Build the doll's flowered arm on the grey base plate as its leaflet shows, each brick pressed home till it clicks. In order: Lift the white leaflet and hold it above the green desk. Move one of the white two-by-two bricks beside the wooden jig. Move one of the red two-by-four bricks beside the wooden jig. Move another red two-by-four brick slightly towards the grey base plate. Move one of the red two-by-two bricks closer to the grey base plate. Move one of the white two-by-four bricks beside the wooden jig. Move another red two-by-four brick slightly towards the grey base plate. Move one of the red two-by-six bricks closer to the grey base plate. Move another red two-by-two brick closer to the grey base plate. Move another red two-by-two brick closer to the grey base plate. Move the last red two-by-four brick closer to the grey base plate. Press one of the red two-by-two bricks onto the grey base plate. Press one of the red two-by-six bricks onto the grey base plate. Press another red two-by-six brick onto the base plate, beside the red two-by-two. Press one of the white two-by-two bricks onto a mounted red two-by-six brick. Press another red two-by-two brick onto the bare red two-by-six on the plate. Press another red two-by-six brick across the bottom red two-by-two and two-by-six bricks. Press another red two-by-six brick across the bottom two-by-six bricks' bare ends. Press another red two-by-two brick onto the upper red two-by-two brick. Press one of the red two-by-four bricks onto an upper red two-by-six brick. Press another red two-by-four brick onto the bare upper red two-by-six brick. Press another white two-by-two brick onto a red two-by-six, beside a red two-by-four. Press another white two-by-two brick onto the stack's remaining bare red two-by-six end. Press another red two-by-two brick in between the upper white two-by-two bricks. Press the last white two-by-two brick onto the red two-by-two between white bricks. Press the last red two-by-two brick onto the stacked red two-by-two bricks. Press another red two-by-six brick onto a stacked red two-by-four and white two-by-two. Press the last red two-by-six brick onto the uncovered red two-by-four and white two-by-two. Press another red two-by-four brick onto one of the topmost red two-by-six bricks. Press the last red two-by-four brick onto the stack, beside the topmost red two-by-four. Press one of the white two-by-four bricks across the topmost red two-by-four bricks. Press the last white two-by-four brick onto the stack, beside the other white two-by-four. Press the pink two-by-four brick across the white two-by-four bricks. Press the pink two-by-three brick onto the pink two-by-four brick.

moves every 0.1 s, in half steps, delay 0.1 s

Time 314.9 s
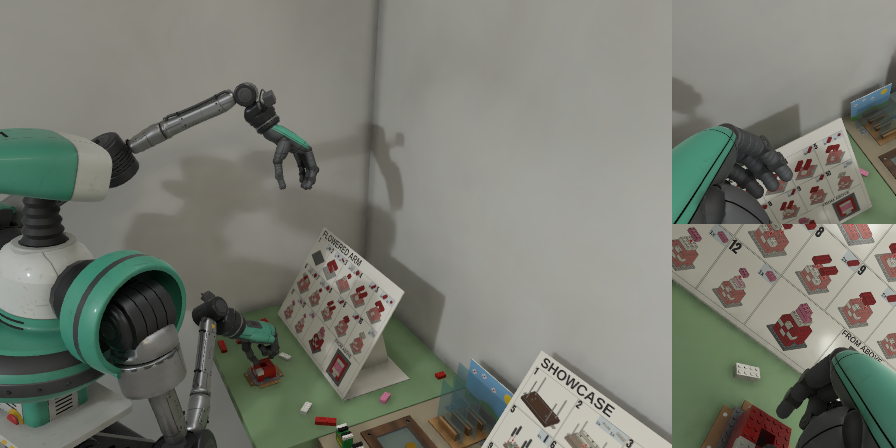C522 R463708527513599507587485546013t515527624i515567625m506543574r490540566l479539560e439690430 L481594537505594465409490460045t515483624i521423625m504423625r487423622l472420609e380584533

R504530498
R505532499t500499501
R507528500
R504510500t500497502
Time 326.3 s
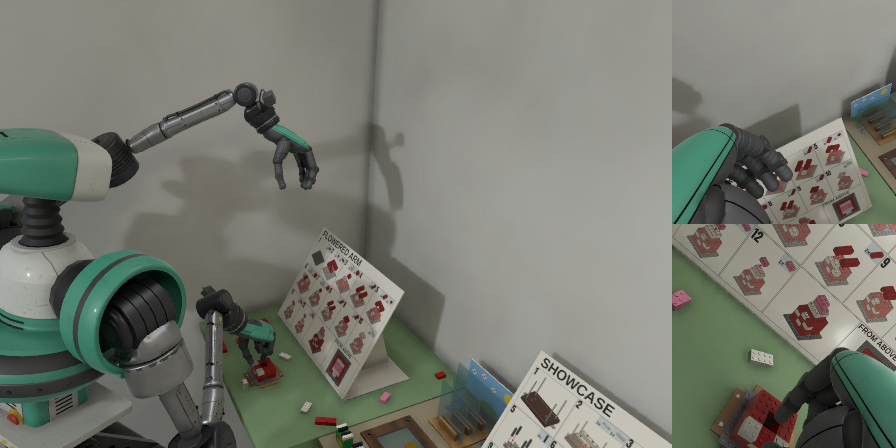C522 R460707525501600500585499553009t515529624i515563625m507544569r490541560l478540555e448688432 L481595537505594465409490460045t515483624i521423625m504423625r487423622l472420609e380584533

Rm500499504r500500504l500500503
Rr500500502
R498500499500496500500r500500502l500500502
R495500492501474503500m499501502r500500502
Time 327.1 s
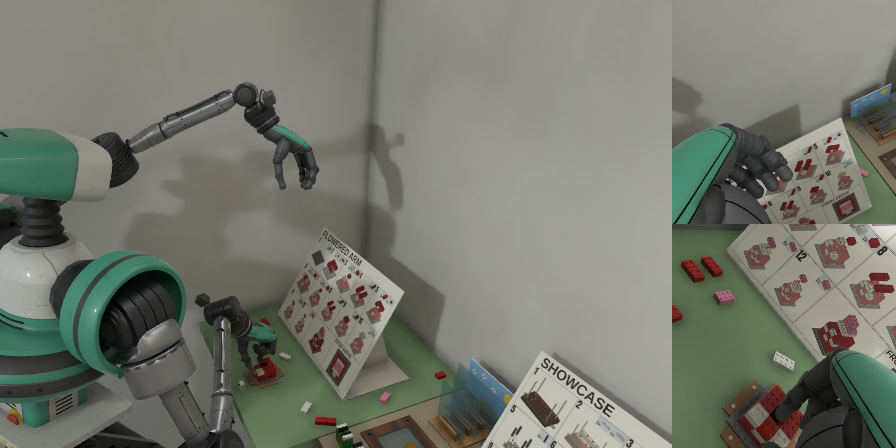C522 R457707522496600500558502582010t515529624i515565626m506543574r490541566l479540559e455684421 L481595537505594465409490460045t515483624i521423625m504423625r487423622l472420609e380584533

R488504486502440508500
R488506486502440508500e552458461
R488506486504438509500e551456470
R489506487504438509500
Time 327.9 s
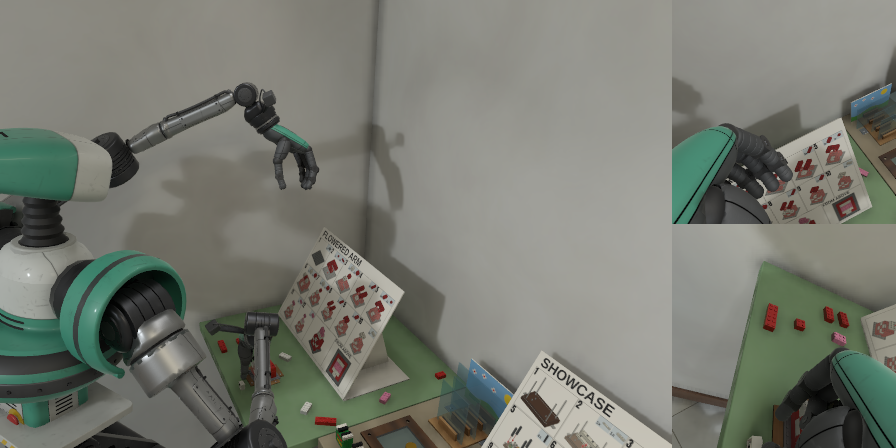C522 R452710516487599494473502596010t515529624i515565626m506543574r490540566l479539560e473669413 L481595537505594465409490460045t515483624i521423625m504423625r487423622l472420609e380584533

R490510489502442508500
R494506494501464505500
R498502499501486503500
R498500499
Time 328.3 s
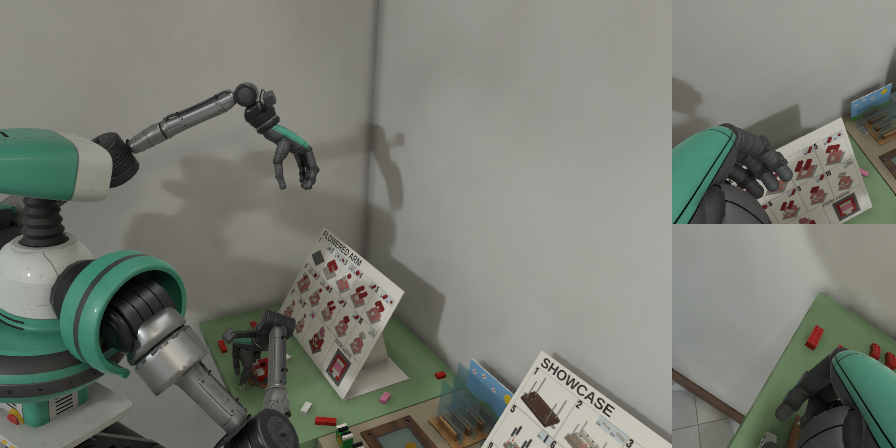C522 R451711514485598491448500585010t515529624i515565626m506543574r490540566l479539560e475668417 L481595538505594465409490460045t515483624i521423625m504423625r487423622l472420609e380584533

hold
hold
hold
R504512498501502498500
R505522496503504499500
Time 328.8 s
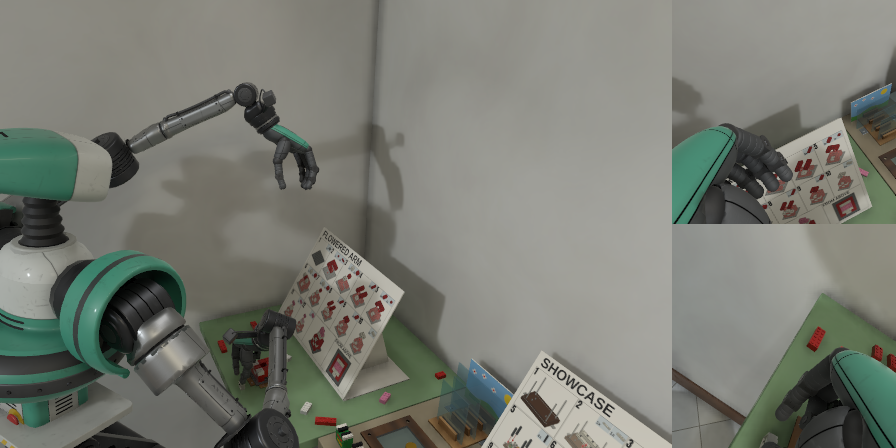C522 R451712514485598491448500585010t515529624i515565626m506543574r490540566l479539560e475668416 L481595537505593465409490460045t515483624i521423625m504423625r487423622l472420609e380584533

R503526495
R501524498
R500518500
R500512500
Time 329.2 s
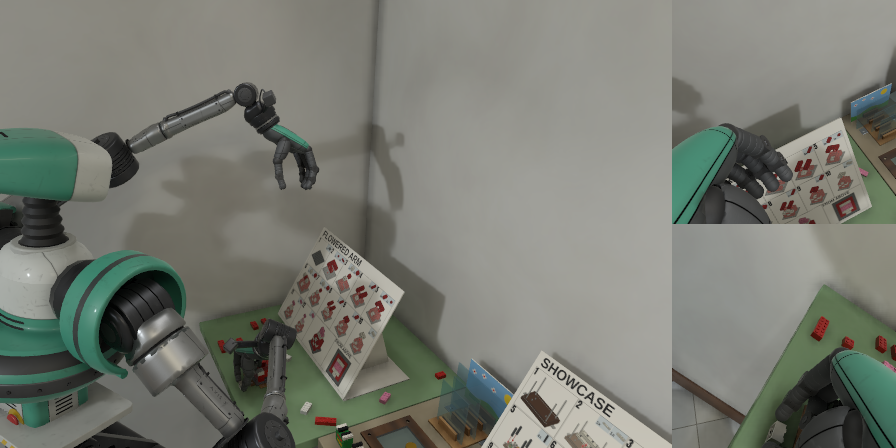C522 R451717514485598492449499586010t515529624i515565626m506543574r490540566l479539560e474669415 L481595537505594465409490460045t515483624i521423625m504423625r487423622l472420609e380584533

hold
hold
R498502499500496500500t500505500i501494500
R498502499500494500500
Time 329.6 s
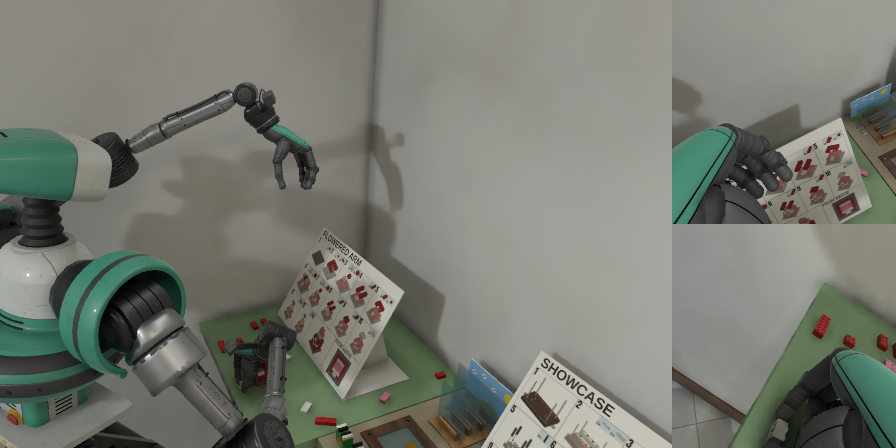C522 R451718513485599492448499586009t515530625i515564626m506543574r490540566l479539560e474669415 L481595537505594465409490460045t515483624i521423625m504423625r487423622l472420609e380584533

Rt500505500i501494500
R499504502500498500500t500502500
Rt500506498i500495498r500500499l500500499
R500504500t500511497i501491497m500500497r500500497l500500498
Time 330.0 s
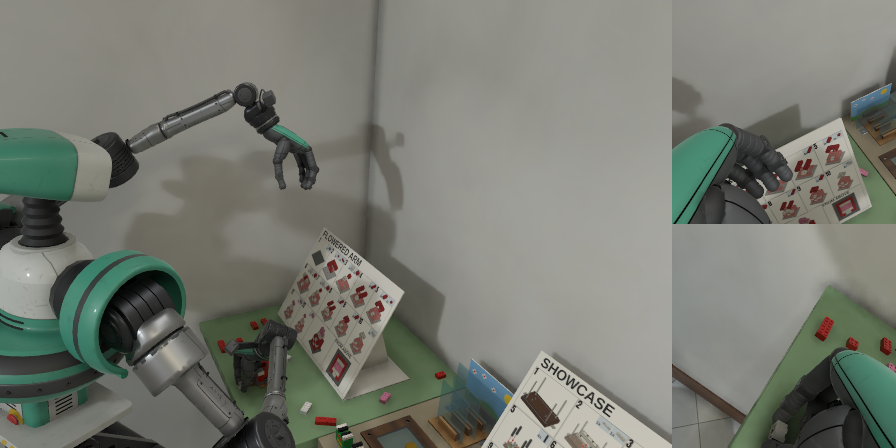C522 R451717514485599491447499584006t515531625i516559626m506543574r490540566l479539560e474669416 L481594537505594465409490460045t515483624i521423625m504423625r487423622l472420609e380584533

Rt501514496i502489496l501500497
Rt501512496m500500497r500500497
Rt501513496i502489496m500500497r500500497l501500497
Rm500500497r500500497
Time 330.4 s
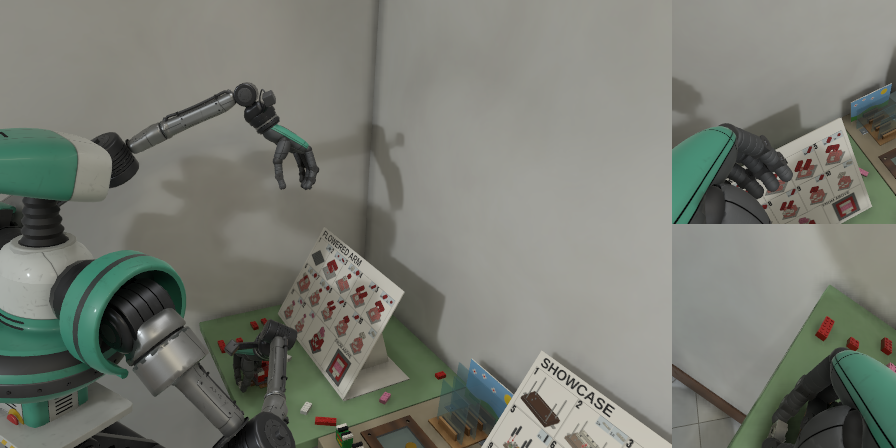C522 R451718514485599491446499584004t516533624i516558625m506544571r490540563l479539557e474669416 L481595537505594465409490460045t515483624i521423625m504423625r487423622l472420609e380584533

R500500500m500500497r500500497l500500498
R498486499502500497500m500500497r500500497l500500498
R502470497506502490500t501511497i501491497m500500497l500500498
R513464487514504473500t500507498i500494498m500500497r500501498l500501498
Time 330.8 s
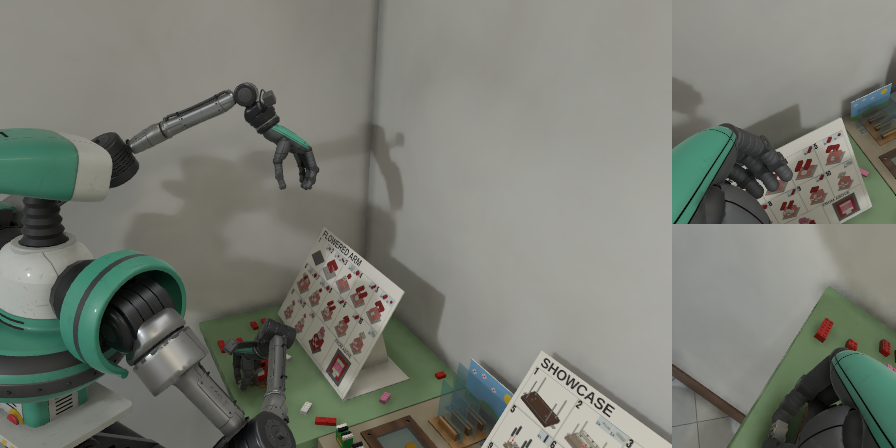C522 R452715513489599493447500585004t515533624i516558625m506544566r490540559l479539553e475668414 L481595538505593465409490460045t515483624i521423625m504423625r487423622l472420609e380584533

R526468476522506460500t500506499i500495499m500501498l500501499e508464444
R534478471526506453500t501507498m500501500r499502500l500502500
R537490469526506453500t501508498i501492498r499501500
R540500468526506453500t501509498i502491497l500501500
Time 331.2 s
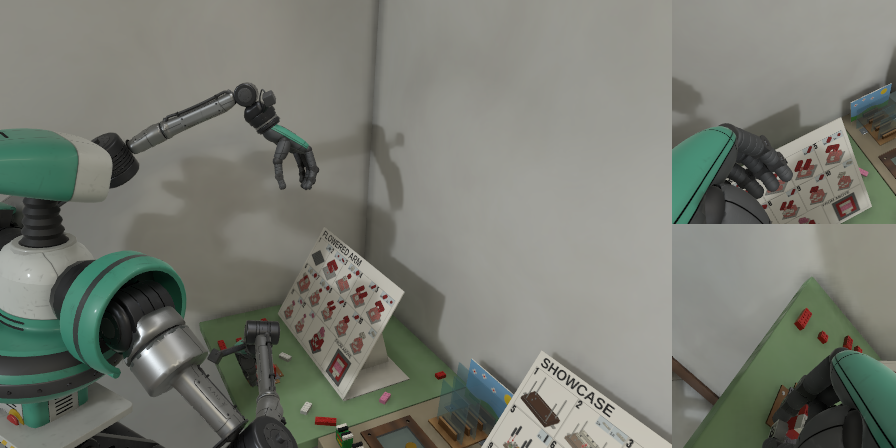C522 R460710509521597511450501587004t515533624i516560626m506545565r490542558l479541553e476659401 L481594537505593465409490460045t515483624i521423625m504423625r487423622l472420609e381584533

R540506468526506453500t501509497i502489496m500500499r500501498l500500499
R541514471527506451500t501511497i502488496m500500498
R539524474525506450500t501512496l500500499
R530532478521506457500t501513496
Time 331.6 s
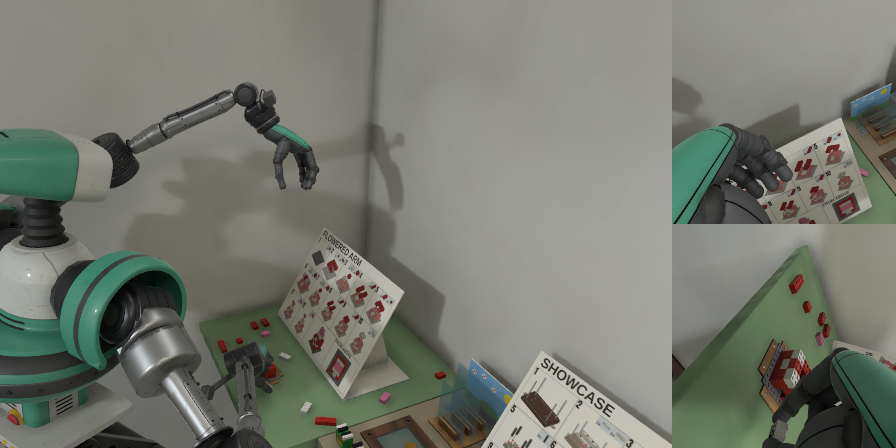C522 R469712503553581527453500588004t515533624i516559626m506545564r490543557l478541552e466657388 L481595537505593465409490460045t515483624i521423625m504423625r487423622l472420609e381584533

R519534484517506464500m500500499
R510528492514506473500r500501499
R502522497509504482500
Rt501510497i501490496l500501499
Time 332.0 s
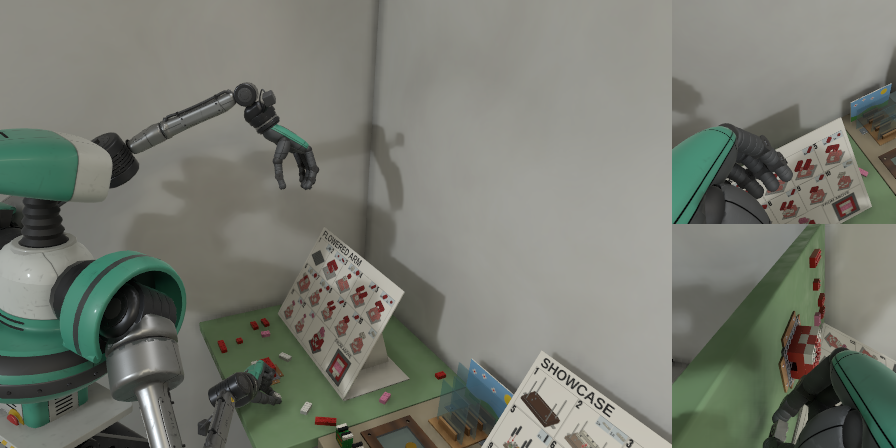C522 R472717501568565533456500590004t515533624i516559626m506545563r490543556l478541551e449665383 L481595537505593465409490460045t515483624i521423625m504423625r487423622l472420609e381584533

Rt501506499i500493498
R500500500501500498500t501505499i500494498m500500502r500499501l501500501
Rr500499502l501499502
Ri501494498m500499503r500499503
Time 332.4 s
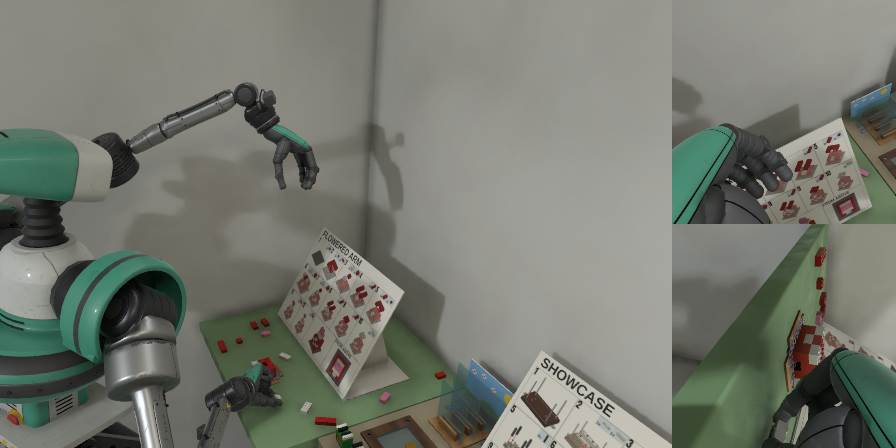C522 R472718501569564534456500590005t515532625i516559626m506545564r490543557l478542552e448665383 L481595537505594465409490460045t515483624i521423625m504423625r487423622l472420609e381584533

Rt501506498l500499502
R500502500
R500504500
hold
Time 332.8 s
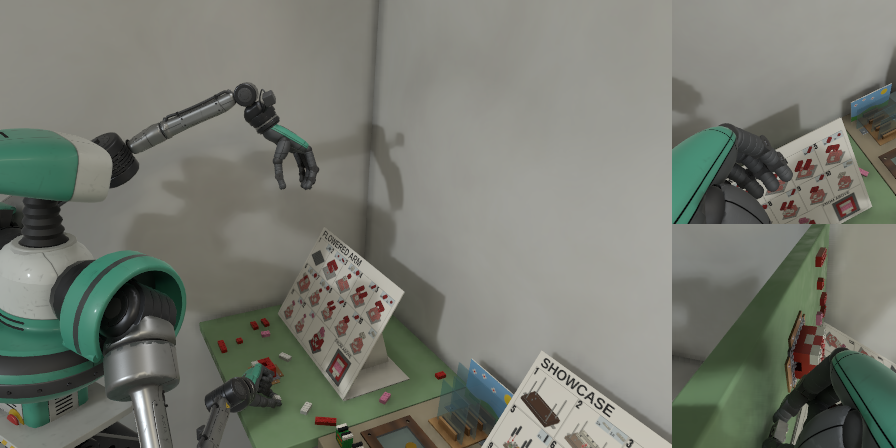C522 R472718501569564534456500590004t515532624i516559625m506544566r490542559l478541554e447666383 L481595537505594465409490460045t515483624i521423625m504423625r487423622l472420609e381584533

hold
R500502500
R500504500
R501504498
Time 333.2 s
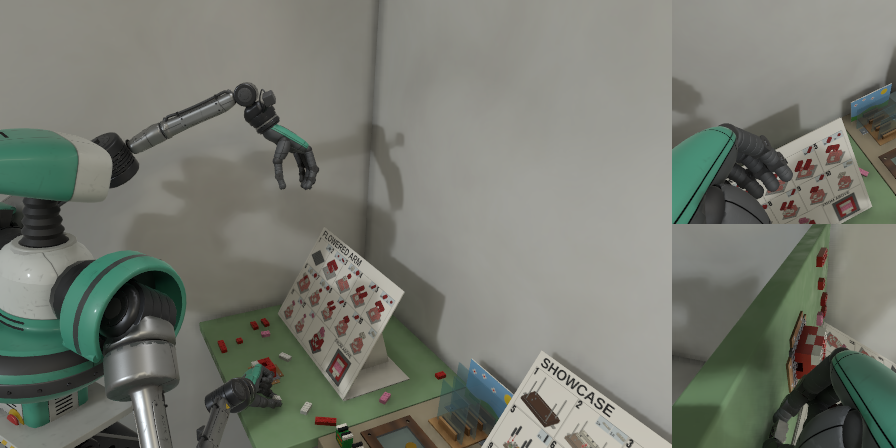C522 R472718501569564534456500590004t515532624i516559625m506544566r490542559l478540554e447666383 L481595537505594465409490460045t515483624i521423625m504423625r487423622l472420609e381584533

R501504498t502508498i501493498l501500500
R500504500499500502500t502509498i501492498r500500499l501500499
Rt502510498i501491497m500501499r500500498
Rt502511497i501490497m500501498l500501498
